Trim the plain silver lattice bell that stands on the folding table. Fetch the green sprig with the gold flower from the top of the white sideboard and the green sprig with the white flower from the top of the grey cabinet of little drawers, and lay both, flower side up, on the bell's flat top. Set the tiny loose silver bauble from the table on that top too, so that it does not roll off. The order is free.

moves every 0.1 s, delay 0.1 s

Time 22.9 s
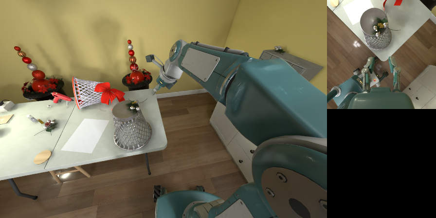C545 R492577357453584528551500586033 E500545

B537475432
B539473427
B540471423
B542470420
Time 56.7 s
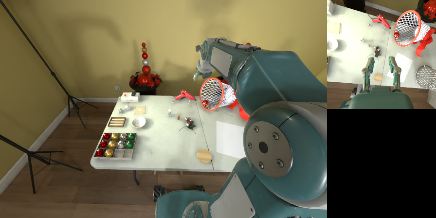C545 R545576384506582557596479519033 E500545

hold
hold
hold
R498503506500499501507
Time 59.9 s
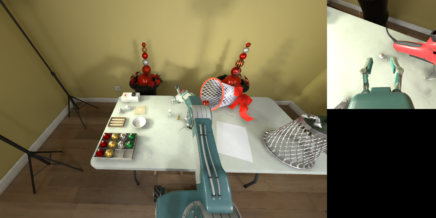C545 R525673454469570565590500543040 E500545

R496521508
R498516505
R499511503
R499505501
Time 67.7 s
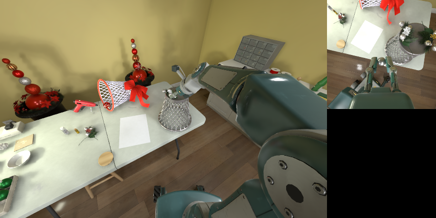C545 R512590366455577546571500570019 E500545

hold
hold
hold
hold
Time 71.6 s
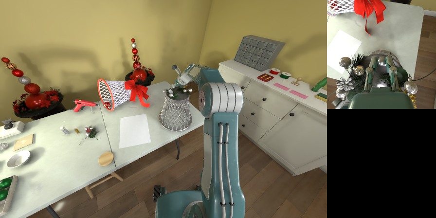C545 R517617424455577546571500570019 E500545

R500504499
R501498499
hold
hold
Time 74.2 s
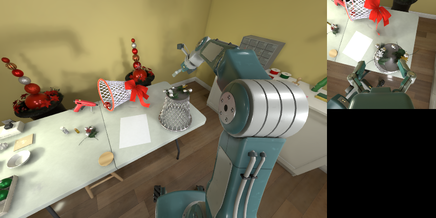C545 R520579399454576546571500570070 E500545

hold
R500498499
hold
hold
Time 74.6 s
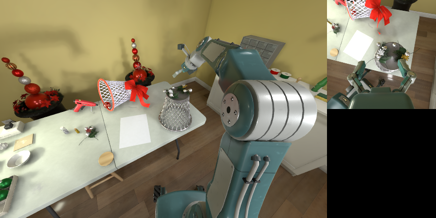C545 R520579398454577545571500571070 E500545

hold
hold
hold
hold
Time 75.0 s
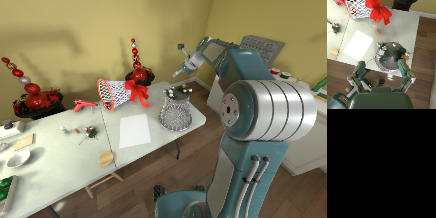C545 R520579398454577545571500571070 E500545

done
